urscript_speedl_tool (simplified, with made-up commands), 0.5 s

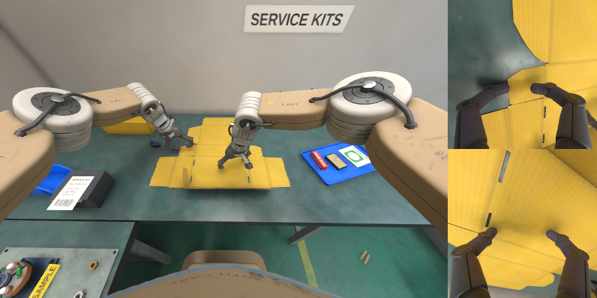R 39 509 376, -9 98 20, -91 0 -41, 86, tips 0 -53 146, 0 50 145. L -181 515 465, 30 95 12, 95 -30 -1, 32, tips 0 21 130, 0 -28 134. Base. Head 0 48. Camera 1327, 0 75 67, 100 0 0

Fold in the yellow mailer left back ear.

right: speedl(in_tool([0.000, 0.001, -0.002, 0.00, 0.00, 0.00]), a=5)
right: rq_move(79)
right: set_thumb([0.000, 0.000, 0.000])
right: set_index([0.000, 0.000, 0.000])
left: speedl(in_tool([0.005, 0.060, -0.052, -0.42, 0.00, -0.04]), a=5)
left: rq_move(223)
left: set_thumb([0.000, 0.000, 0.000])
left: set_index([0.000, 0.014, -0.008])
set_base([0.000, 0.000, 0.000])
set_head([0.00, 0.00])
